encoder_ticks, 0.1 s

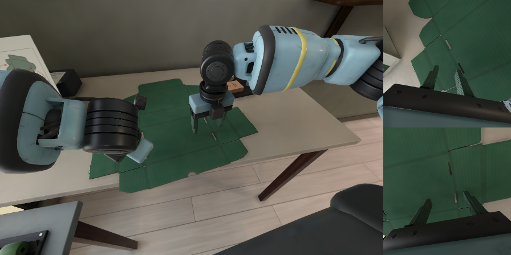R joints 136 38 -100 105 94 -84 64, 527 -167 44, 5 0 -100, 4 -100 0, 76. L joints 144 20 -108 118 71 -82 56, 509 67 50, 48 11 -87, -60 -68 -42, 40. Torso joints 256. Base. Head -17 48. Camera 234 -23 394, 64 -20 -74, -29 -96 0
3597,2483,915,3246,3119,1096,2775,76,3681,2278,819,3395,2851,1111,2681,40,256,0,0,2048,1854,2595

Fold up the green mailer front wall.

3575,2457,914,3260,3121,1099,2813,76,3700,2211,810,3468,2816,1079,2641,40,256,0,0,2048,1853,2593
